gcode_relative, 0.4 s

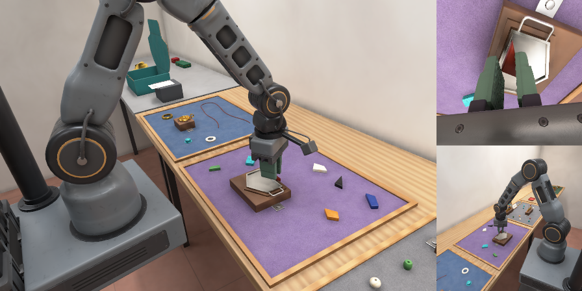R 430 -94 63, 0 0 -100, -92 -40 0, 17. Base. Camera 21 -557 477, 44 76 -47, 83 -55 -11

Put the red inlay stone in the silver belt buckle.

G91 G1 X-1.6 Y0.7 Z-10.5 A0.0 B0.0 C0.0 S12.8
